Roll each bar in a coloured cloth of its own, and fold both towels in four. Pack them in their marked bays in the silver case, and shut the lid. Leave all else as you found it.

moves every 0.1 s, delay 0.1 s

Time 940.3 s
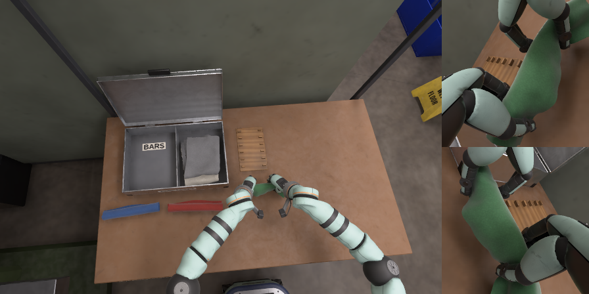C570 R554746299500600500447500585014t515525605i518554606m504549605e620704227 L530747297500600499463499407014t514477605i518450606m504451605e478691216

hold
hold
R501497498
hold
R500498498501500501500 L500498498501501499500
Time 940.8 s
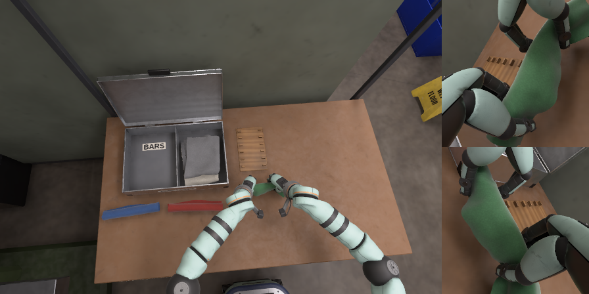C570 R554746300500600500447500585014t515525605i518554606m504549605e620704228 L530746297500600499463500407014t514477605i518450606m504451605e478691216

R500498498503500502500 L500499498503501499500
R501499498505500503500 L500500497506500498500
R502500497507499505500 L500500497508500496500
R502501497509499506500 L499501497510500496500
R501502498511500507500 L499502497511501496500
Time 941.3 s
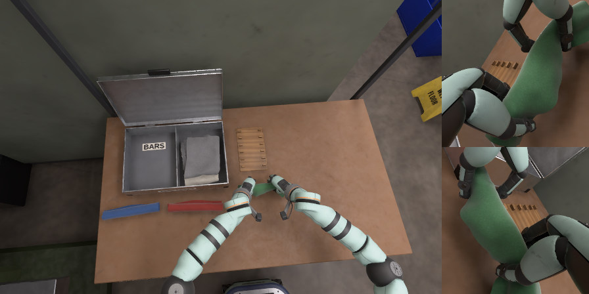C570 R554747300494599509447489584014t515525605i518554606m504549605e624707226 L530747298505599510463511408014t514477605i518450606m504451605e474693215

R501503498511500507500 L499502497512501495500e488512493
R502503497511500507500 L499503496512500494500
R502502497511500507500 L499504496512500495500
R501503496511500507500 L500504496512500495500
R501504493508499505500 L500504493508501497500
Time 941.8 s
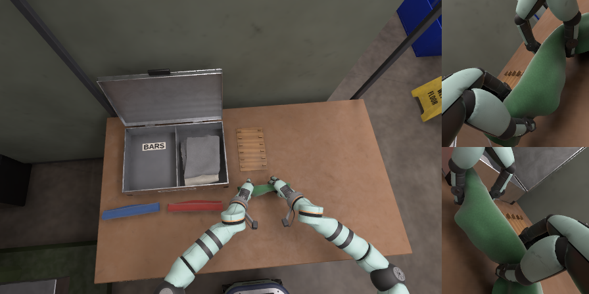C570 R555750300481594530450465579014t515525605i518554606m504549605e631716221 L530750297513594532466534413014t514477605i518450607m504451605e467701210

R502505490 L500505489504501498500
R502505488 L500505488501500499500
R501504488498500499500 L501505488498500501500
R501503488494500496500 L501503488494501503500
R500501489491500494500e497487508 L501501489490501504500
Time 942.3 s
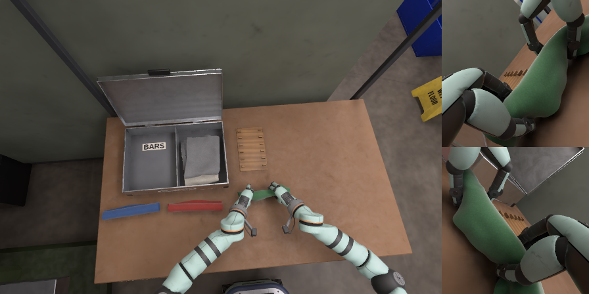C570 R555754295480593532451463578015t514524605i518554606m504549605e634722217 L530754292514593534466537414014t514477605i518450607m504451605e464709205

R500500491489500493500e495484510 L502500490488500505500
R500500492489499493500e492485510 L502500491487500505500
R500500493489499493500e490486510 L502500493487501505500
R499499494489500493500 L502500495488501505500
R499500495490500494500 L502500496489500505500
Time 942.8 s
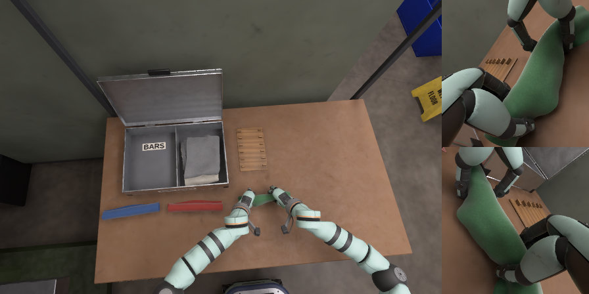C570 R556756290492599512447486584015t514524605i518554606m504549605e632715221 L530756288506599513463514408014t514477605i518450607m504451605e466700210

R499499496491500495500 L501499496491500504500
R500498497494500496500 L501498496494501502500
R500498498497499498500 L501498497496501502500
R500498498499499499500
hold
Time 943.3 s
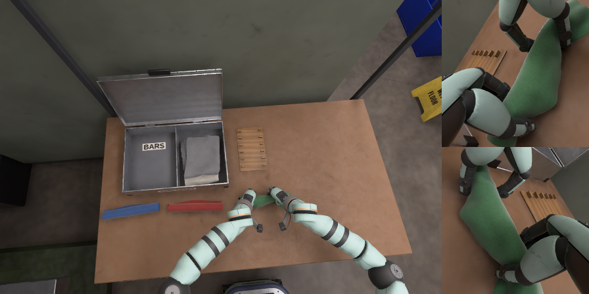C570 R556757289499600500446499584016t514523606i518554606m504549605e627712224 L531757287500600499463500407014t514477605i518450607m504451605e471696213

R499497498500500500500
hold
R500497499
hold
hold
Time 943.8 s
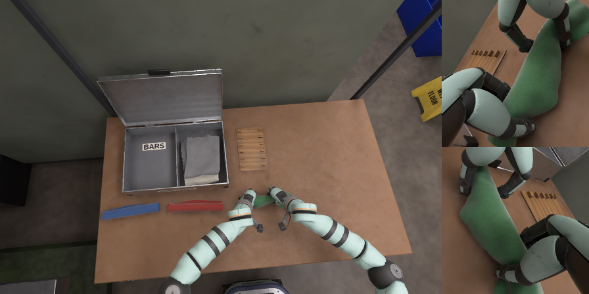C570 R555757289500600500447500585016t514523606i518554606m504549605e627712224 L531757287500600499463500407015t514478605i518450607m504451605e471696213

hold
hold
R500498498t499503499i500499500m500503501 L500498498500500500500t498498499i500502499m500498500
Rt498495499i500507500m500511501 Lt498505500i500492500m500489501
Rt498487499i500514499m500517500 Lt498512499i500484499m500486500
R500497499t499486499i500515499 Lt499513499m500483500
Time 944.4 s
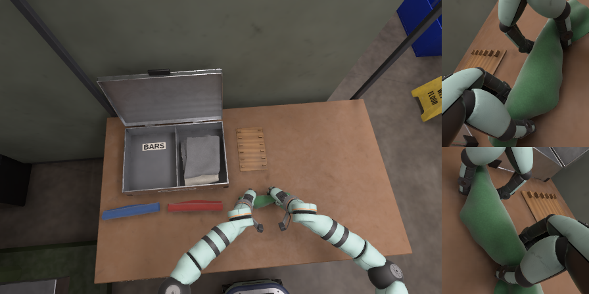C570 R555757289500600500447500584023t514521605i518558606m504555606e627712224 L531757287500600499463500407022t513480605i518446606m504445606e471696213

Rt499487499i500512499m500512500 L500498499t499511499i500484498m500487500
Rt500494500i500506500m500507500 Lt500506500i500491499
Ri500502500 Lt500502500i500495500m500496500
hold
Li500501500
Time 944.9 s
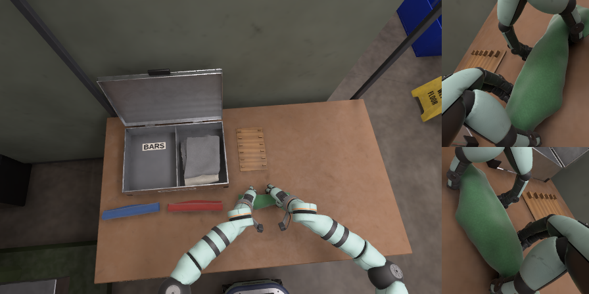C570 R555756289500600500446500584051t513507605i518571605m504571605e627711224 L531757287500600499463500407050t512492604i518429605m504429605e471696213

hold
hold
hold
hold
L500497499
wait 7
R500496498 L500497498
R500493498 L500494498
R500490499 L500490499
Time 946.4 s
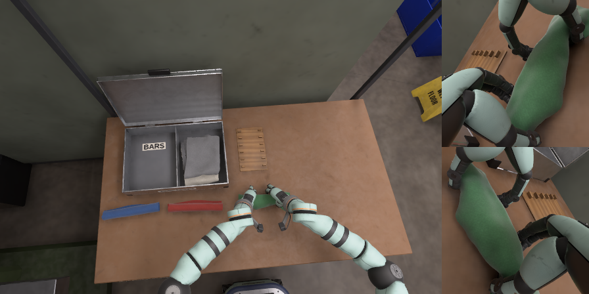C570 R555756289500600500446500584051t513507605i518571605m504571605e627711224 L531756287500600499463500407050t512492604i518430605m504429605e471696213

R501487499 L500486499
R501483499 L500483498e500489502
R501481499 L500482498
R506483498500498500500 L502483498501498499500
R513487497501495501500 L504487498502496498500
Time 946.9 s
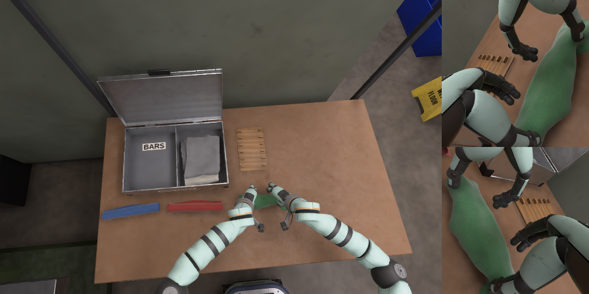C570 R556749289500600500446500584051t513507605i518571605m504571605e628708225 L531749287500600500463500407050t512492604i518430605m504429605e470691213

R522491496502492501500 L506490498503493497500
R528494496502489502500 L508493496503491497500
R530495496501488502500 L508495496503490497500
R530495496501488502500 L508495496504490496500
R530495496502489502500 L508495496504490496500
